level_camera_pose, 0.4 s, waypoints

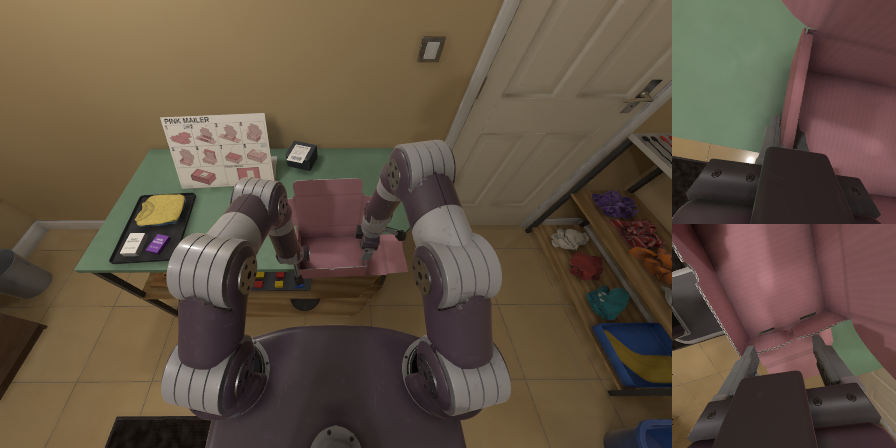R 104 762 438, -4 99 11, 10 -10 99, 78. L -140 845 441, -2 91 42, 100 -1 5, 13. Base. Head 0 54. Camera 1605, 0 82 57, 100 0 0
R526691359496599511510490599078 L465711360498591542600499505013 B500500500 E500500

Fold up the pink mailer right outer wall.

R531691354497598519533483593078 L465713358498590543600500504000
